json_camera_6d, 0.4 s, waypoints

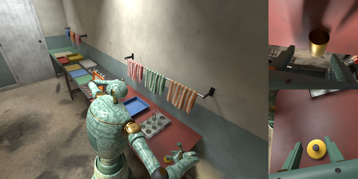R 278 505 1054, -46 29 84, 78 -33 54, 50. L -311 104 1639, -49 86 14, 55 43 -71, 82. Base. Camera 1084, 2 -84 -55
{"right": {"position": [0.278, 0.505, 1.054], "rotation": [-0.429, -0.900, 0.071, 0.777, -0.328, 0.536], "gripper": 0.050}, "left": {"position": [-0.311, 0.104, 1.639], "rotation": [0.675, 0.274, 0.685, 0.548, 0.434, -0.715], "gripper": 0.082}, "base": [0.000, 0.000, 0.000]}

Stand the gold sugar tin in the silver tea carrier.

{"right": {"position": [0.278, 0.505, 1.054], "rotation": [-0.429, -0.901, 0.070, 0.778, -0.328, 0.536], "gripper": 0.050}, "left": {"position": [-0.315, 0.117, 1.636], "rotation": [0.507, 0.347, 0.789, 0.670, 0.417, -0.614], "gripper": 0.082}, "base": [0.000, 0.000, 0.000]}
